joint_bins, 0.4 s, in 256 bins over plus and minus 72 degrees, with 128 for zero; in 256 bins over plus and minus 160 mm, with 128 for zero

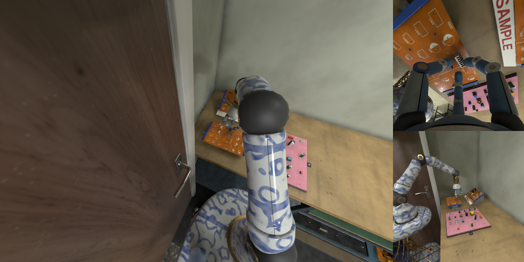R joints -44 38 -28 89 19 59 69, 522 210 77, -1 -1 -100, 53 -85 0, 27, tips 0 -22 146, 19 11 146, -19 11 147. Torso joints 536. Base. Camera 6 183 677, 53 25 -81, 43 -90 0

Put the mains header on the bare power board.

133 126 127 129 127 129 120 41 128 130 128 126 127 128 130 127 127 128 128 128 128
